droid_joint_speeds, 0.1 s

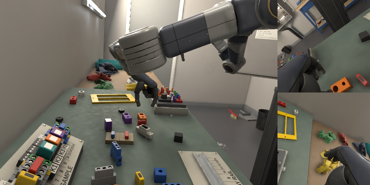R joints 93 52 -60 122 60 -95 7, 381 -371 1075, 0 0 -100, 100 0 0, 96, tips 15 -12 123, 21 106 124, 4 106 125, -13 107 122, -28 104 102. L joints 23 67 -89 73 104 -90 -100, 394 44 921, 0 -1 -100, 87 50 0, 26, tips 15 -18 124, 15 -75 126, 7 -44 74, -10 -40 66, -21 -39 59. Torso joints 649. Base. Camera 183 762 1179, 31 -91 -28, -94 -34 8

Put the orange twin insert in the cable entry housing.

[0.00, 0.00, 0.00, 0.00, 0.00, 0.00, 0.00, 0.00, 0.000, 0.000, 0.000, 0.000, 0.000, 0.000, 0.000, 0.000, 0.000, 0.000, 0.000, 0.000, 0.000, 0.000, 0.000, 0.15, -0.02, -0.07, 0.00, -0.04, 0.01, -0.11, 0.73, 0.000, 0.000, 0.000, 0.000, 0.000, 0.000, 0.000, 0.000, 0.000, 0.000, 0.000, 0.000, 0.000, 0.000, 0.000, 0.000, 0.000, 0.000, 0.00]
